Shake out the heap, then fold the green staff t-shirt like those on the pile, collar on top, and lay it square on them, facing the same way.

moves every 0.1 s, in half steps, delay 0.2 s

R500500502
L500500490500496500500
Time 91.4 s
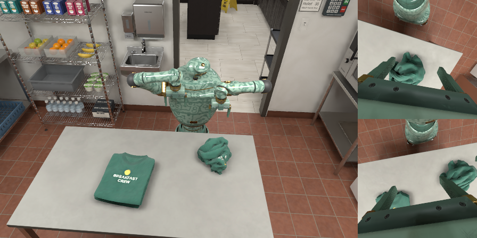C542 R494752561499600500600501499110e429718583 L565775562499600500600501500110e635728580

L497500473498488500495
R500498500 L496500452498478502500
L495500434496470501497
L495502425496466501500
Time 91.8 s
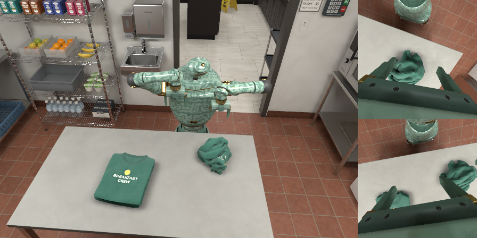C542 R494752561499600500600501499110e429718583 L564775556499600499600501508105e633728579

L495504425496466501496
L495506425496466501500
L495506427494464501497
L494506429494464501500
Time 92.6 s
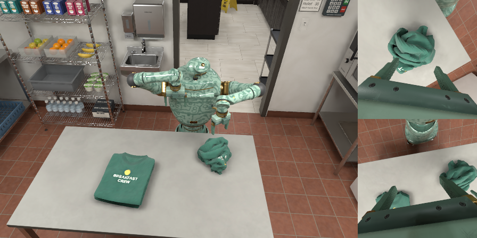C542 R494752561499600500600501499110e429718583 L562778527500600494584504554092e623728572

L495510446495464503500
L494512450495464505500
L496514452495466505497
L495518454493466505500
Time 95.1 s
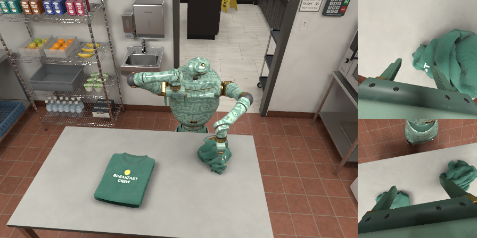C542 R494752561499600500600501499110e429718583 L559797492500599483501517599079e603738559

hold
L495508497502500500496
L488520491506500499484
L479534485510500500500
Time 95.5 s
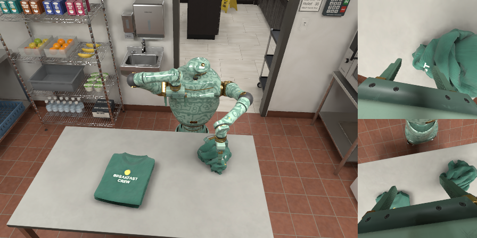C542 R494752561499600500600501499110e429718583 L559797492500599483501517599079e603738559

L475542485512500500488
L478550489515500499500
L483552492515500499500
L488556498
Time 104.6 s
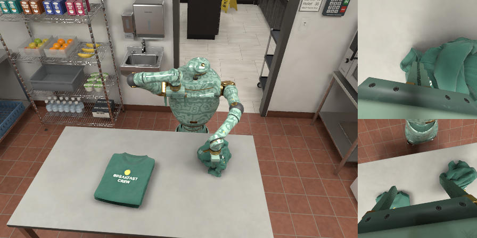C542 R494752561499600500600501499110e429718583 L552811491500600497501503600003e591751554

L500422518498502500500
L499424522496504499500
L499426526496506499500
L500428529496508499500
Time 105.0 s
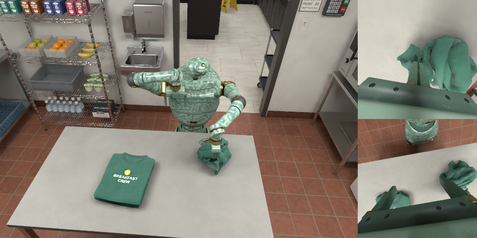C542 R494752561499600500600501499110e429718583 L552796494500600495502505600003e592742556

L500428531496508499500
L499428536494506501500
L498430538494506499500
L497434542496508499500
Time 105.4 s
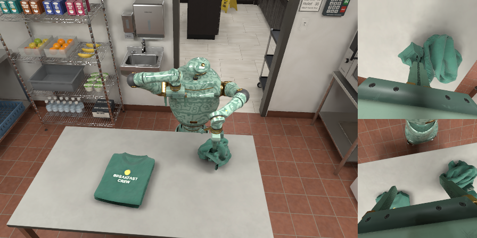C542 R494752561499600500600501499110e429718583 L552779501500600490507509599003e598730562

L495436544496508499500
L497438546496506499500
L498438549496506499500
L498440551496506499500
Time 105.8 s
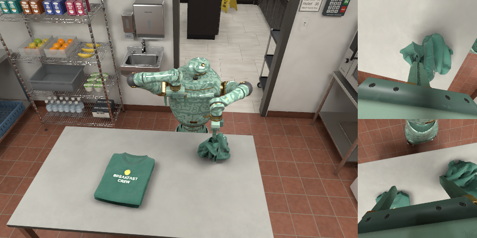C542 R494752561499600500600501499110e429718583 L551767509500599487512513598003e601723566

L496442550496506499500
L495454542496506499500
L497468532
L501482516498502500500
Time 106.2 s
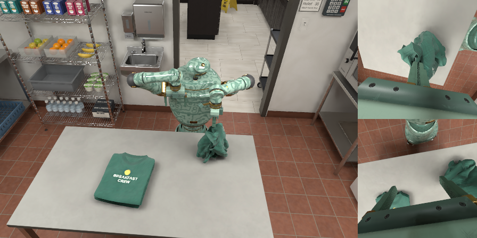C542 R494752561499600500600501499110e429718583 L550754520500599483517517597003e605714575

L501492506
hold
hold
hold
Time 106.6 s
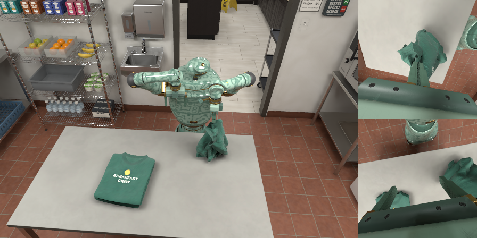C542 R494752561499600500600501499110e429718583 L550752522500598482518517597003e605712577

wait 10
R500498502 L500496502
R500492502e500494502 L500492502e497490505
R501484504e501486504 L500484502e494482509
R501476504e503478507 L501474504e494476509
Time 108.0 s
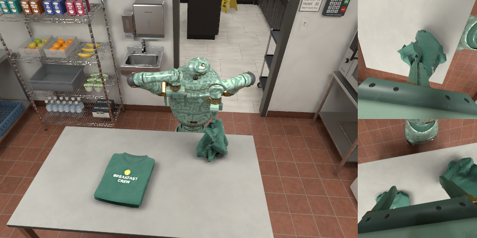C542 R494752561499600500600501499110e429718583 L550751522500598483518517597003e605712577

R499472504e502472509 L501468504e494472509
R500466502e502466511 L499464504e494466509
R500460502498500500500e503458513 L500460502e492462511
R502454502e505454515 L500454502e489458512
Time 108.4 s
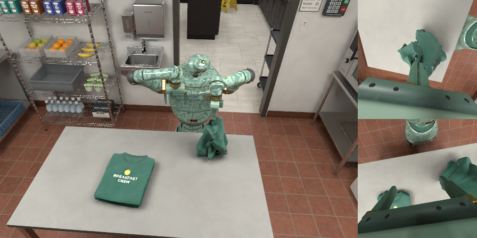C542 R494747561499600500600501499110e429714585 L550746522500598482518517597003e604708579

R502450502e507452516 L500448502e487458512
R500446502e509450516 L500444502498500500500e487458512
R500452502e505454515 L500452502e490460510
R500456502e505456513 L500456502e490462508
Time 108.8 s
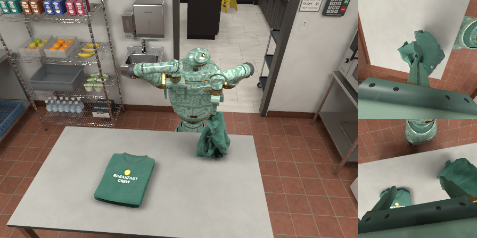C542 R494735562499600500600501499110e431702589 L550734523500598482517518597003e601697582

R500458502e506458511 L502456502e492464509
R500460502e504460511 L502460502e492466507
R500462502e504460509 L500462502e492466507
R500460500e504458509 L500458500e491464506
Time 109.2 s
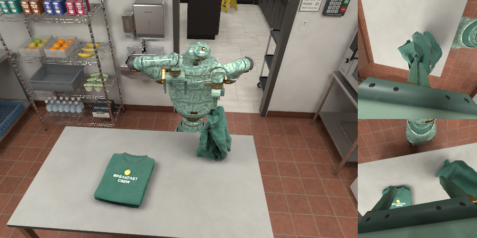C542 R494726562499600500600501499110e432693591 L550725523500598482518518597003e599689583

R500460500e504456509 L500458500e491462506
R502458502e504456509 L500458502e491462506
R502458502e504458509 L500458502e493464505
R500456500e504456509 L500456500e491464506
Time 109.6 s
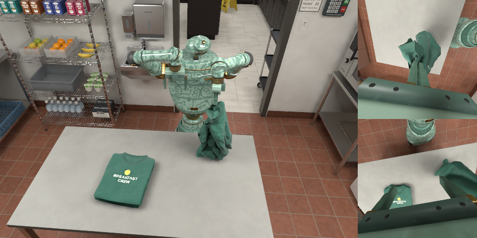C542 R494719562499600500600501499110e432686593 L550718523500598482518518597003e598683584

R500458500e504456509 L500456500e491462506
R500460502e504458509 L500458502e493462505
R500460502e503458507 L500458502e493464505
R500454500e504456509 L502454500e491462504
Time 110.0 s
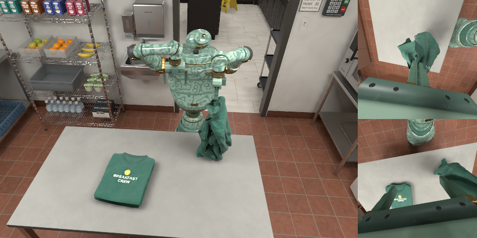C542 R494710562499600500600501499110e433677595 L550709523500598482517518597003e596675585

R500456500e505456507 L502454500e491462504
R500458502e505458507 L500458502e493464503
R500460502e505458507 L500460502e493464503
R500460500e505458507 L500460502e491464504
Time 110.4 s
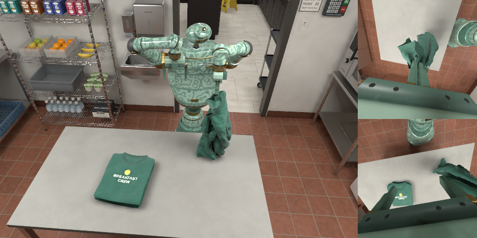C542 R494701562499600500600501499110e434667597 L550700523500598482518518597003e595667586

R500462500e503460505 L500462500e493466503
R500460502e503458505 L500458500e491466502
R500458502e503458505 L500456500e491464502
R500458500e503458505 L502458502e493464503
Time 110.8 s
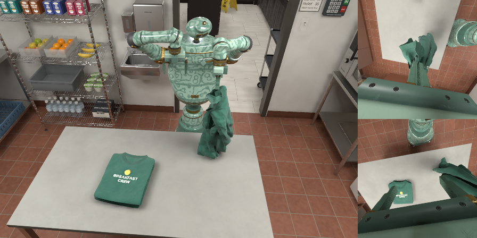C542 R494693561499600500600501499110e435659598 L550692522500598482517518597003e593660587

R500460500e504460503 L500462502e494466501
R502462500e504460503 L500462500e494466501
R502464502e502460502 L500462500e494466501
R500460502e503460505 L500458502e494464501
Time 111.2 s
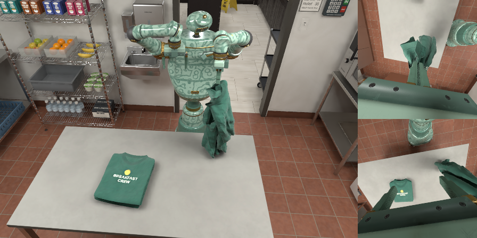C542 R494684561499600500600501499110e436650599 L550683522500598482517518597003e592652587

R500460502e504460503 L500460502e494464501
R500460500e504460503 L502460502e494464501
R500464500e502462502 L502462500e496466501
R500464500e502462502 L500462500e494466499
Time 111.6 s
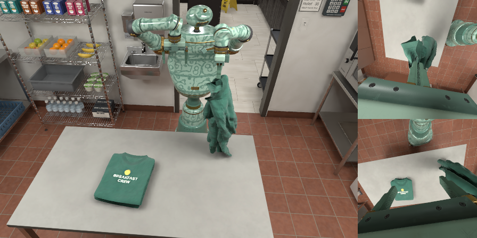C542 R494675561499600500600501499110e437640600 L550674522500598482518518597003e591643588

R500462502e502462500 L500462500e494466499
R500460502e504460503 L500460502e494466499
R500464502e502462502 L500462502e496468499
R500464502e502462500 L500462502e496466499
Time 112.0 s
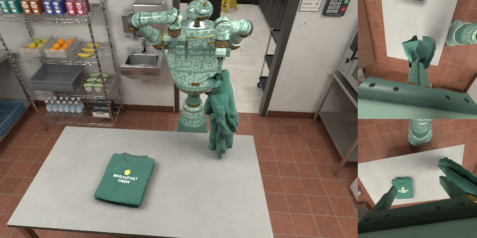C542 R494667561499600500600501499110e437631601 L550667522500598482517518597003e590636588

R500462500502500500500e502462500 L502462502e496464499
R500462500e504462501 L502462502e496466499
R502464502e502462500 L500464500e495468497
R502466502e498464500 L500466500e496468497
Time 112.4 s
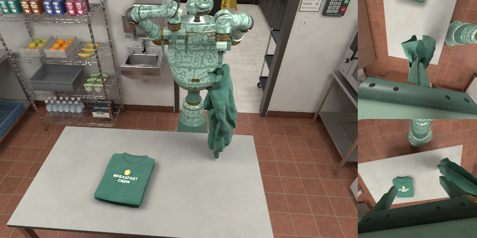C542 R494659561499600500600501499110e438624601 L550659522500598482517518597003e589629588

R500472502e496466499 L500470502500502500500e503468496
R500478500e494472499 L500476502e505472497
R500484500e496482499 L500484502e503484496
R500490500e498490500 Le502494498
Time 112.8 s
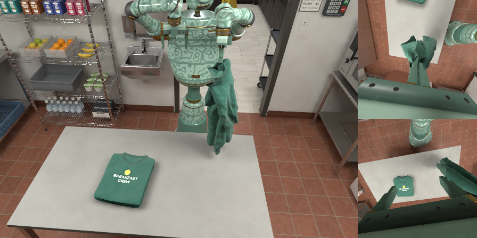C542 R494654561499600500600501499110e437618601 L550653522500598482518518597003e590624588

hold
hold
hold
hold
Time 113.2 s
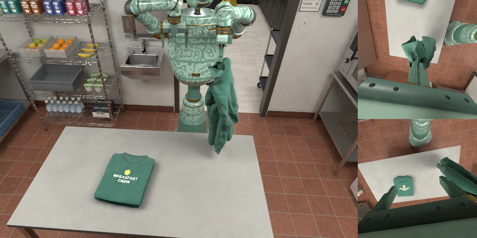C542 R494652561499600500600501499110e437615601 L550652522500598482518517597003e591622587

hold
hold
hold
hold
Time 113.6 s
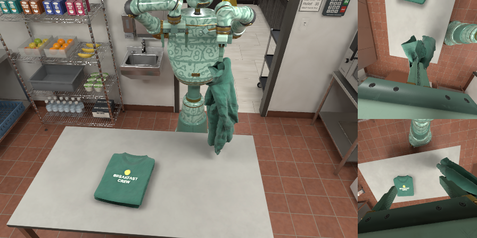C542 R494652561499600500600501499110e437615601 L550652522500598482518518597003e590622587

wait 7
L502454521
L500416537e480472516
L500432531e482484508
L500488512
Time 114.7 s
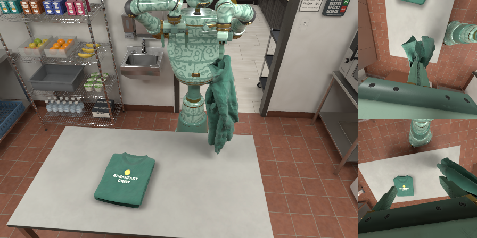C542 R494652560499600500600501499110e437615601 L550646524500598482518518597003e590620588

L501566494
L501634484502500498500
L503622486502500500500
R502500500 L502498502
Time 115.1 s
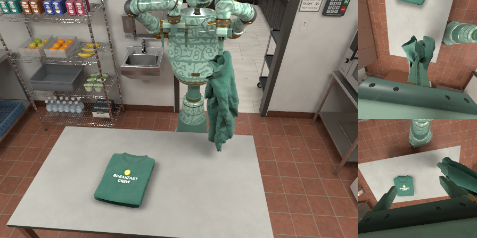C542 R494652561499600500600501499110e437615601 L550650526500598482518518597003e592620588

L499372516
L494408517
L495552503
L503628486
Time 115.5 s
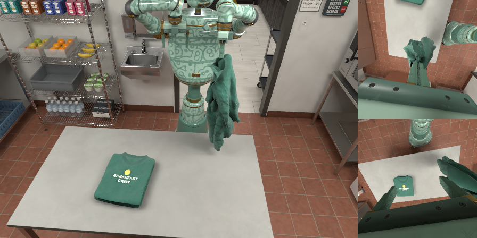C542 R494652561499600500600501499110e437615601 L550646527499598483518517597003e592620588

L508534489
L505398505
L494390517
L489518512
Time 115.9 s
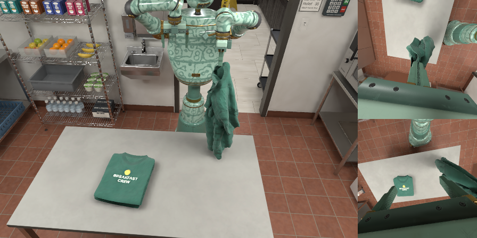C542 R496653559499600501600501499110e437615601 L552651524499599484518516597003e594622587

L497626493
L509562488
L509424498
L499354516
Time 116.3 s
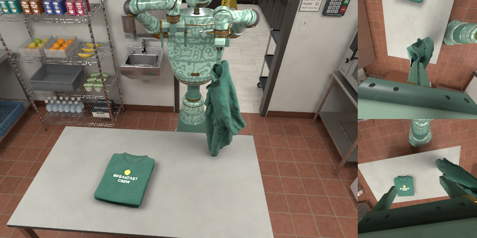C542 R494652561499600500600501499110e437615601 L550660525500599483518517597003e598625586

L491400525
L490464516
hold
hold
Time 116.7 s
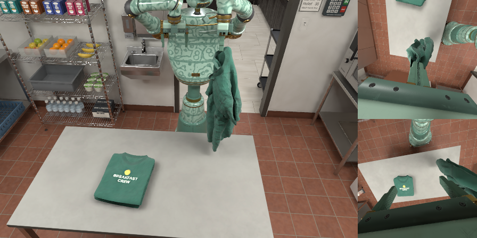C542 R493652562499600500600501499110e437615601 L549640528500598482518517597003e588618590

L508502493
hold
hold
hold
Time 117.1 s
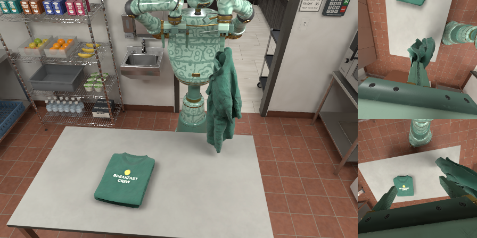C542 R495653560499600501600501499110e437615601 L551641526500599483518517597003e588618590

hold
hold
hold
hold
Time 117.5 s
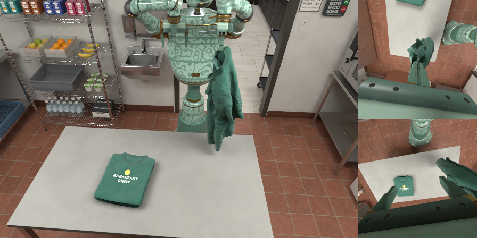C542 R494652561499600500600501499110e437615601 L550641527500599483518517597003e587618590

hold
hold
hold
hold
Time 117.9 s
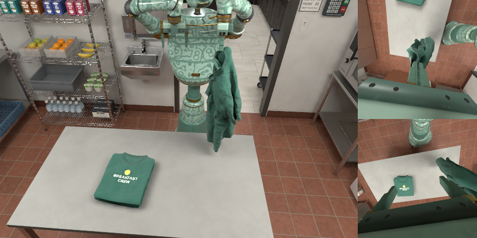C542 R494652561499600500600501499110e437615601 L550641527500599483518517597003e588618590

hold
hold
hold
hold
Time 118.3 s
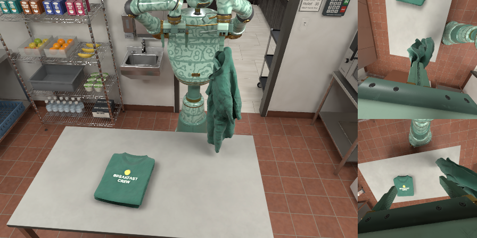C542 R494652561499600500600501499110e437615601 L550641527500599483518517597003e588618590

hold
hold
hold
hold
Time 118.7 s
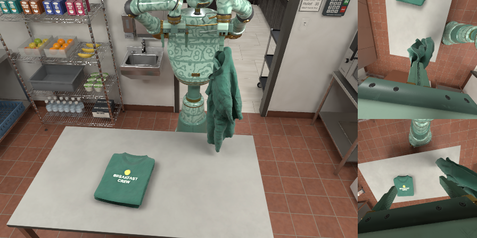C542 R494652561499600500600501499110e437615601 L550641527500599483518517597003e588618590

hold
hold
hold
hold
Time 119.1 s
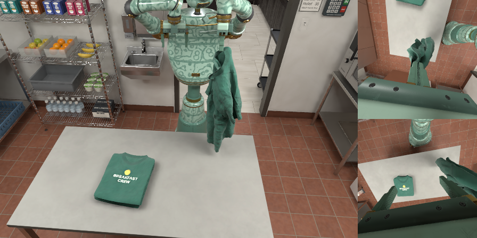C542 R494652561499600500600501499110e437615601 L550641527500599483518517597003e588618590

hold
hold
hold
hold
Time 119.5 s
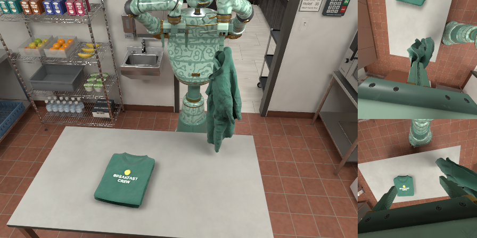C542 R494652561499600500600501499110e437615601 L550641527500599483518517597003e588618590

R502502500500500498500
R505512497502504492500
R510528490504510480500
R517542485508516471500e468548479
R524550481512524462500e462560478
R531554480518532451500e452578478
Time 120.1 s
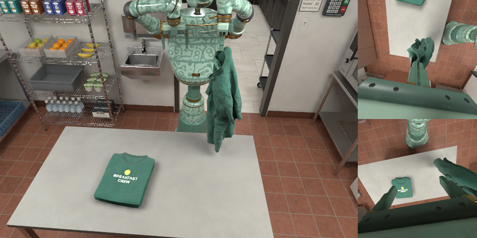C542 R496655560506600502600494496110e435619599 L550641527500599483518517597003e588618590

R535552479524544444500e444594482
R533548478531554437500e438604493
R526538475540562435500
R513526468549570433500
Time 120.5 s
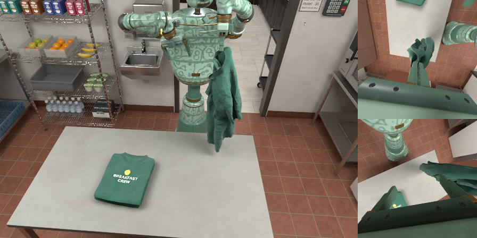C542 R502667555539591509589465471110e425635595 L550641527500599483518517597003e588618590

R498518463555572434500
R482512458558572437500e442596543
R469508455557568442500e451582549
R458508457553562450500e459568551
